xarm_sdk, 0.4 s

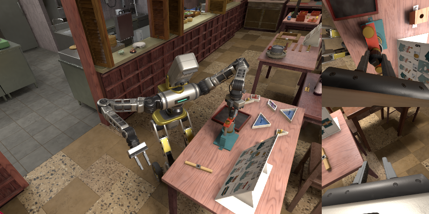R 393 -402 114, 76 13 -64, 17 -99 0, 38. L 377 206 237, 0 0 -100, 100 1 0, 31. Base. Camera 1043 -550 1009, -74 31 -60, 42 90 -6
right.set_servo_cartesian([392.8, -402.0, 114.0, 179.7, -50.1, 10.1])
right.set_gripper_position(293)
left.set_servo_cartesian([376.9, 206.1, 237.2, 179.8, -0.2, 90.6])
left.set_gripper_position(239)
base.move(0.0, 0.0, 0.0)

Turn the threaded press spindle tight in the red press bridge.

right.set_servo_cartesian([392.9, -402.1, 113.9, 179.8, -50.1, 10.1])
left.set_servo_cartesian([377.3, 206.0, 235.6, 180.0, -0.6, 42.8])
left.set_gripper_position(8)
